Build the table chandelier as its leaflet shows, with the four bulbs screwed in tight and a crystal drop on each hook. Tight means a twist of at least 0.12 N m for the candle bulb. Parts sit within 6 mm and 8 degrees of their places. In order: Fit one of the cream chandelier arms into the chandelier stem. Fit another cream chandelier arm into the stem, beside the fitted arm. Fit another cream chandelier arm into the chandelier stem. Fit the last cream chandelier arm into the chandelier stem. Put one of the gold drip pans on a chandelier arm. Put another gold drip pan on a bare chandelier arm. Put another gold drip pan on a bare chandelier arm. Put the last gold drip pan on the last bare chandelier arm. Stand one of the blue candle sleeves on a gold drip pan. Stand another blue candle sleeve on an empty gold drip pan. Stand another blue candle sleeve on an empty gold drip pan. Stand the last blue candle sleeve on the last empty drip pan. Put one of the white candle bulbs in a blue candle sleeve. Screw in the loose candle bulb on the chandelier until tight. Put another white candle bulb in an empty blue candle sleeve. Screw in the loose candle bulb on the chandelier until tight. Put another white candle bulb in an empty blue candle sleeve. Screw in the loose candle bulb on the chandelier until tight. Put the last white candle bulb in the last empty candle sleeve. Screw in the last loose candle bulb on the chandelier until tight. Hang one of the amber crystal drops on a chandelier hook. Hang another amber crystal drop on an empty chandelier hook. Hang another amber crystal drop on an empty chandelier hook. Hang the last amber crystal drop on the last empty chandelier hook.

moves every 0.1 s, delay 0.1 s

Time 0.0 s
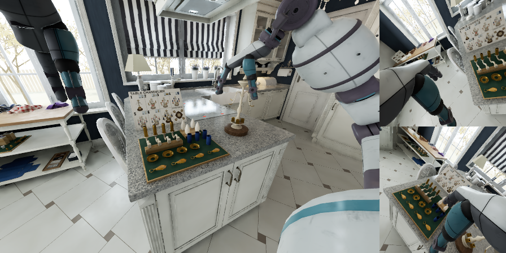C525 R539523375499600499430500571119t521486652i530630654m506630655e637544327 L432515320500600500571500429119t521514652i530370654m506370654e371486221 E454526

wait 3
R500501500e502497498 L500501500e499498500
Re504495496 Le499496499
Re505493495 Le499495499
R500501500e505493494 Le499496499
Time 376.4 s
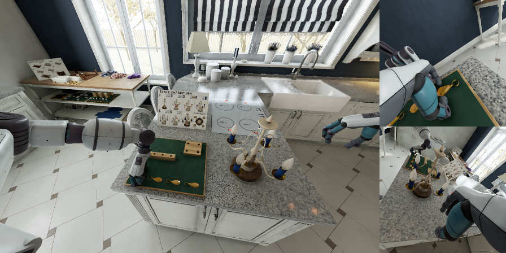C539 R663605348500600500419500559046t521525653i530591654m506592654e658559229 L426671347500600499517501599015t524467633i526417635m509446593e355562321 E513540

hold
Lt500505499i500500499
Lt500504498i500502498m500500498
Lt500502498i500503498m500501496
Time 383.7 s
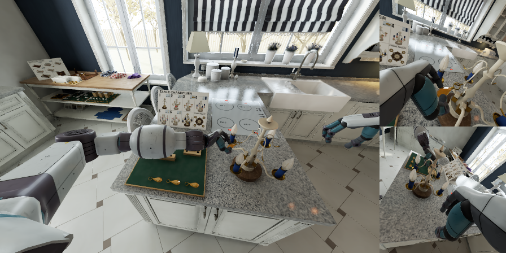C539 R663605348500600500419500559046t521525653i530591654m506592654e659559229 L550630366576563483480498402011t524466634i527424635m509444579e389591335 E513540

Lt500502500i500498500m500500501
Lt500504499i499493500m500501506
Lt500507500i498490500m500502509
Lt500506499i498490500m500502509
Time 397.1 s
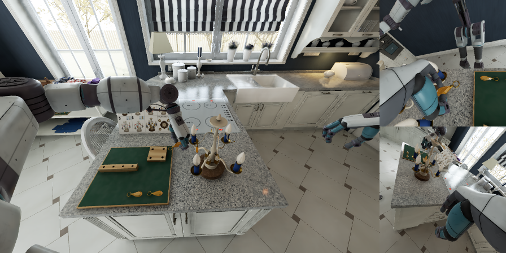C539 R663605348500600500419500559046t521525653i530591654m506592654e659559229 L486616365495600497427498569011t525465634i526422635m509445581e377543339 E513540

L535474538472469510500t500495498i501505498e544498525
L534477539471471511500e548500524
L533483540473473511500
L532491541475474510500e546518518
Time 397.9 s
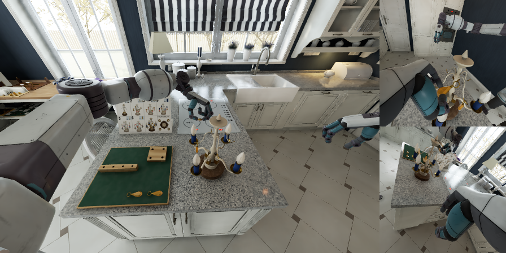C539 R663605348500600500419500559046t521525653i530591654m506592654e658559229 L513605392498574433400498501011t524465633i526423635m509444579e412555353 E513540

L524545526496491501500e540532504
L522542520e541524503
L516537513e534518501
L511530506
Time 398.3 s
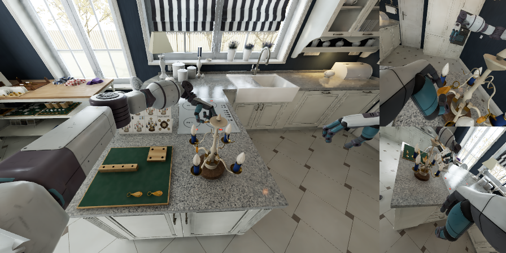C539 R663605348500600500419500559046t521525653i530591654m506592654e658559229 L523620402505570429401497490011t524465633i526423635m509444579e428567354 E513540

L504517503
hold
L499501500t501497499i500503499
Lt500498499m500501502
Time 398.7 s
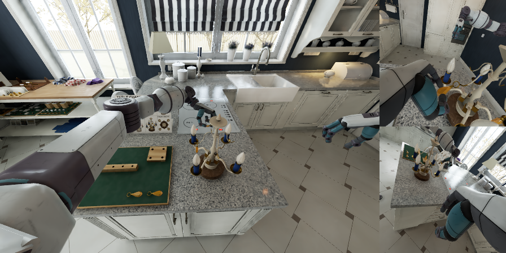C539 R663605348500600500419500559046t521525653i530591654m506592654e659559229 L525626403505570429401497490011t524465633i526423635m509444579e431569353 E513540

Lm500501504
Lt500498499m500501505
hold
hold
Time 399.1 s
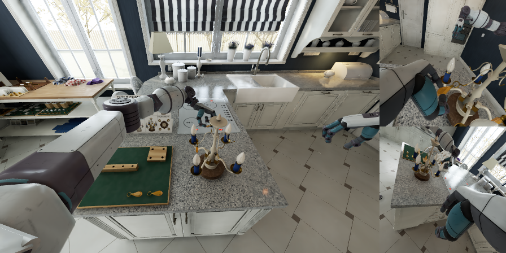C539 R663605348500600500419500559046t521525653i530591654m506592654e658559229 L525626403505571429401497490010t524465633i526422635m509445583e431569353 E513540

L503503495
L507506490
L507507487
L505505488
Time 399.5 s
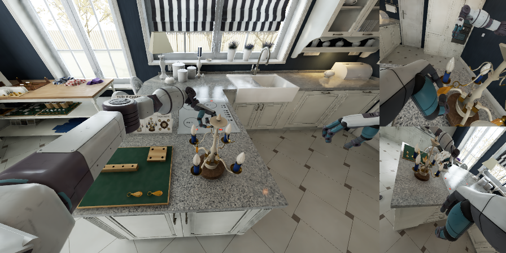C539 R663605348500600500419500559046t521525653i530591654m506592654e659559229 L527628400505570429401497490010t524465633i526422635m509445584e429570353 E513540

L502505489
L501506489498500499500
L500506492494500499500
L500506494491500498500e509518497
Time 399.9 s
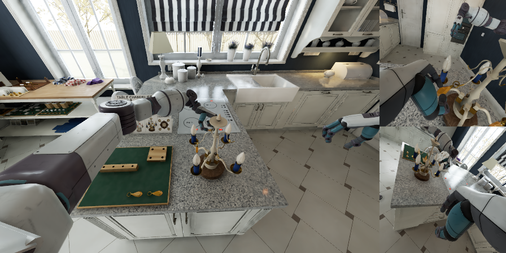C539 R663605349500600500419500559046t521525653i530591654m506592654e659559229 L527630396505569428401498490010t524465633i526422635m509445584e427572353 E513540

L501506496489500498500e512520496
L501507496489500498500e514522496
L501506495489500499500e515521495
L500505495490500499500e515517495
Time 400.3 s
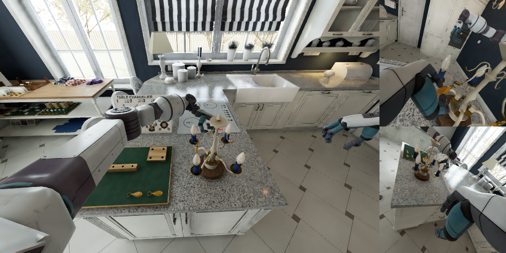C539 R663605348500600500419500559046t521525653i530591654m506592654e658559229 L527632393507558419400498490010t524465633i526422635m509445584e432581350 E513540

L499503497493500499500e510509497
hold
hold
hold
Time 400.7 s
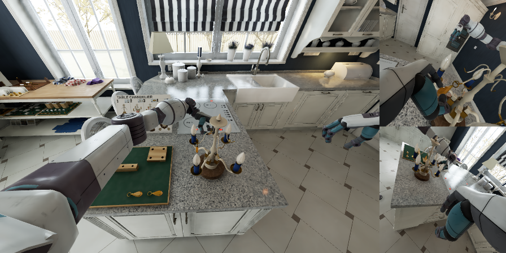C539 R663605348500600500419500559046t521525653i530591654m506592654e658559229 L527633392507551414400498491010t524465633i526422635m509445584e434583350 E513540

hold
Lt500499500i500501500
Lt499500500i500501500
Lt500501500i500499500
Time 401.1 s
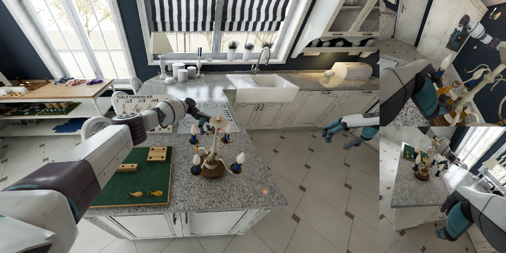C539 R663605349500600500419500559046t521525653i530591654m506592654e659559229 L527633392507551414400498491011t524465634i526422636m509445584e435583350 E513540

hold
Lt501501499i500499499
Lt500502500i500499500
Lt500505500i499494500m500500503
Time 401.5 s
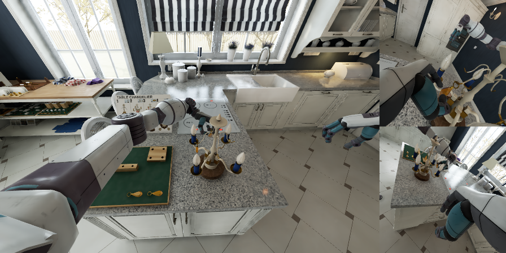C539 R663605349500600500419500559046t521525653i530591654m506592654e659559229 L527633392507551414400498491012t524466633i526421635m509445584e435583350 E513540

Lt500508501i499491500m500500506
Lt500505500m500500506
Lt500502500m500500505
Li500498500m500500503
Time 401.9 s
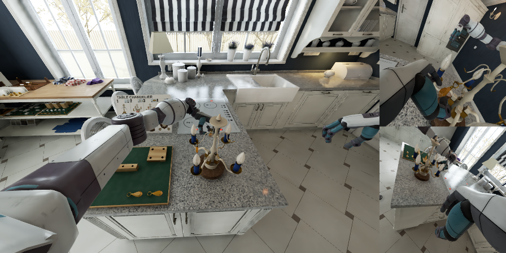C539 R663605349500600500419500559046t521525653i530591654m506592654e659559229 L527633392507551414400498491024t524473634i525412635m509446590e435583350 E513540

hold
Lt500499500m500500501
hold
hold
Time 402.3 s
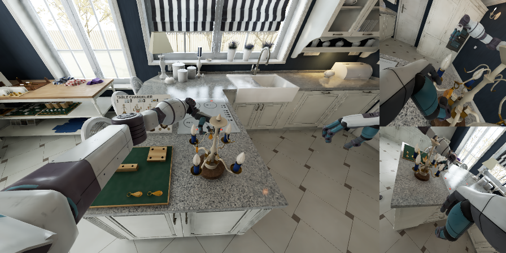C539 R663605349500600500419500559046t521525653i530591654m506592654e659559229 L527633392507551414400498491024t524473634i525411635m509446593e435583350 E513540

hold
hold
hold
hold
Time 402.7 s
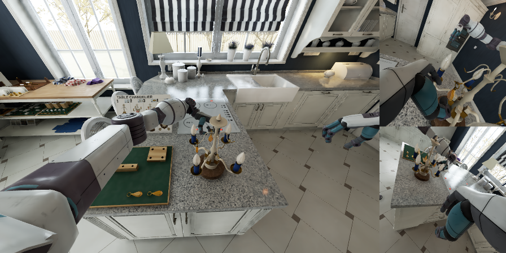C539 R663605349500600500419500559046t521525653i530591654m506592654e659559229 L527633392507551414400498491023t524472634i525411635m509446593e435583350 E513540

hold
hold
hold
hold
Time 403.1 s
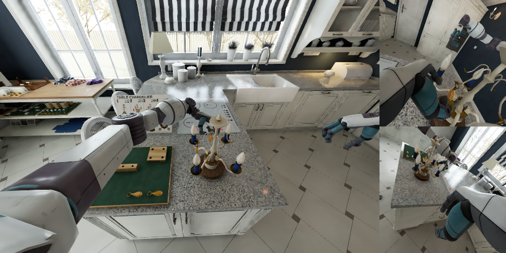C539 R663605349500600500419500559046t521525653i530591654m506592654e659559229 L527633392507551414400498491023t524472634i525411635m509446593e435583350 E513540

hold
hold
L500497510t500499500i500501500
L500494518
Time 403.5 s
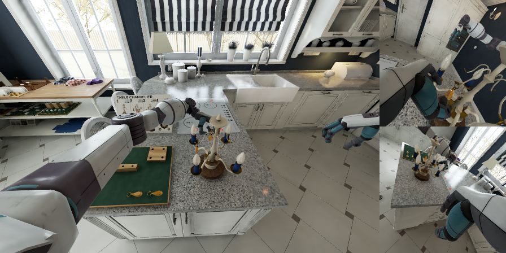C539 R663605349500600500419500559046t521525653i530591654m506592654e659559229 L527633393507551414400498491023t524472634i525411635m509446593e436583350 E513540

L499488518
L498484510
L493473502502502501500
L488462495503505501500
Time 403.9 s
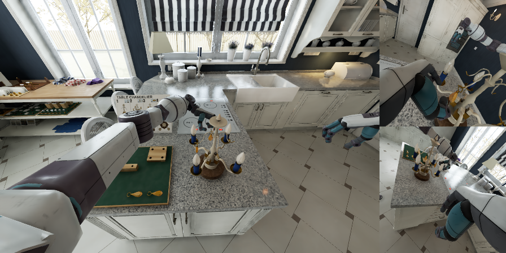C539 R663606348500600500419500559046t521525653i530591654m506592654e658559229 L527627398507551414400498491022t524472634i525412635m509446593e439579351 E513540

L482452488507509500500e465472506
L477449482511513499500e461468505
L472455477514515499500e456469502
L470465473516516499500e455475498
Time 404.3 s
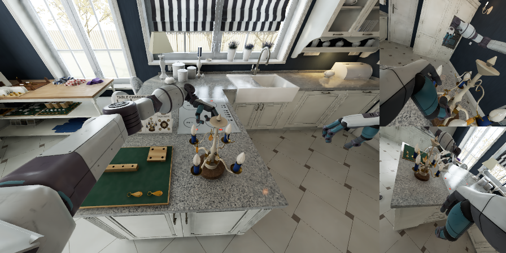C539 R663605349500600500419500559046t521525653i530591654m506592654e659559229 L519609394496561421400499504022t524472634i525412635m509446593e424567353 E513540

L466480468518517498500e450480494
L462490464521519497500e446483490
L457502459525523497500e441486485
L454511454529526496500e438489479
